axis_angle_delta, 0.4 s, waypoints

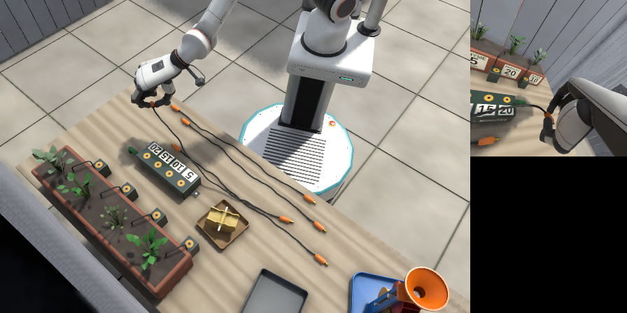R 484 -514 156, 6 -19 -98, 50 -84 20, 1, tips 24 50 154, 26 82 156, 9 64 89, -15 61 79, -31 60 72. Base. Camera 1199 -40 1086, -53 -13 -83, -26 96 1

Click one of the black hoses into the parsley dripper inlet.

position: 5.0 0.1 1.2; rotation: 0.24 -0.86 -0.44 17.0; gripper: 0.0; thumb: 0.2 1.4 -0.8; index: 0.2 -1.4 -0.8; middle: 0.0 0.0 0.0; ring: 0.0 0.0 0.0; little: 0.1 -0.1 0.0
base: 0.0 0.0 0.0
